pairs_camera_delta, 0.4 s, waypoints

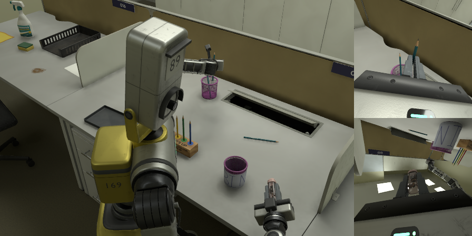R 313 233 1159, 16 -58 80, -88 28 38, 21. L 185 -281 1776, 19 -28 94, 98 9 -18, 5. Base. Camera 1053, -4 -80 -59

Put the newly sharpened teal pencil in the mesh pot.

R: position x=+0 y=+0 z=+0 grip=-9 | L: position x=-26 y=-2 z=+43 rotation rx=-1.1 ry=-0.2 rz=+0.3 grip=-5 | base forward=+0 left=+0 turn_left=+0.0
